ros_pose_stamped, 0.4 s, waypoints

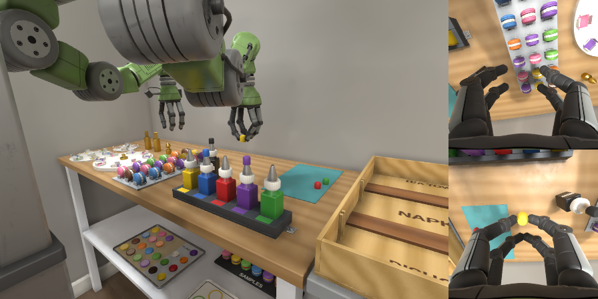R 478 -19 1027, 2 0 -100, 2 100 0, 14, tips 18 -16 146, 18 14 146, -18 6 147, -18 -6 147. L 435 294 1045, 0 0 -100, 26 97 0, 52, tips 19 34 146, 18 -34 146, -18 -34 146, -18 34 146. Base. Camera -116 -425 1170, 74 62 -25, 63 -77 -4
right_pose: {position: {x: 0.4779, y: -0.0195, z: 1.0271}, orientation: {x: 0.011, y: 1.000, z: 0.002, w: 0.009}}
right_gripper: {position: 0.0143}
right_thumb: {thumb_x: 0.0183, thumb_y: -0.0159, thumb_z: 0.1463}
right_index: {index_x: 0.0184, index_y: 0.0144, index_z: 0.1463}
right_middle: {middle_x: -0.0184, middle_y: 0.0059, middle_z: 0.1466}
right_ring: {ring_x: -0.0184, ring_y: -0.0057, ring_z: 0.1466}
left_pose: {position: {x: 0.4352, y: 0.2942, z: 1.0451}, orientation: {x: -0.129, y: -0.992, z: 0.001, w: 0.001}}
left_gripper: {position: 0.0523}
left_thumb: {thumb_x: 0.0186, thumb_y: 0.0344, thumb_z: 0.1463}
left_index: {index_x: 0.0184, index_y: -0.0339, index_z: 0.1465}
left_middle: {middle_x: -0.0184, middle_y: -0.0344, middle_z: 0.1465}
left_ring: {ring_x: -0.0184, ring_y: 0.0343, ring_z: 0.1465}
base: {forward: 0.0000, left: 0.0000, turn_left: 0.000}

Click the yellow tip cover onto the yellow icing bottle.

right_pose: {position: {x: 0.3811, y: 0.0481, z: 1.0432}, orientation: {x: -0.008, y: 1.000, z: 0.002, w: 0.000}}
right_gripper: {position: 0.0000}
right_thumb: {thumb_x: 0.0182, thumb_y: -0.0101, thumb_z: 0.1446}
right_index: {index_x: 0.0184, index_y: 0.0065, index_z: 0.1434}
right_middle: {middle_x: -0.0184, middle_y: -0.0029, middle_z: 0.1424}
right_ring: {ring_x: -0.0184, ring_y: 0.0030, ring_z: 0.1424}
left_pose: {position: {x: 0.4354, y: 0.2938, z: 1.0453}, orientation: {x: -0.129, y: -0.992, z: 0.000, w: 0.000}}
left_gripper: {position: 0.0534}
left_thumb: {thumb_x: 0.0186, thumb_y: 0.0351, thumb_z: 0.1463}
left_index: {index_x: 0.0184, index_y: -0.0343, index_z: 0.1465}
left_middle: {middle_x: -0.0184, middle_y: -0.0347, middle_z: 0.1465}
left_ring: {ring_x: -0.0184, ring_y: 0.0354, ring_z: 0.1465}
base: {forward: 0.0001, left: 0.0000, turn_left: 0.000}
